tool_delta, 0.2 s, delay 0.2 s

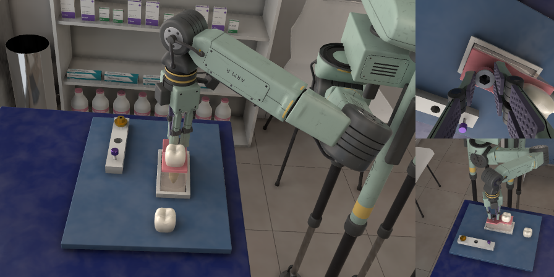R -2 622 787, 0 100 0, 45 0 -89, 24. Camera 725, 7 62 78, 99 -11 0

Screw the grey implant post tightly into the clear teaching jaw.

R500500502500500583476
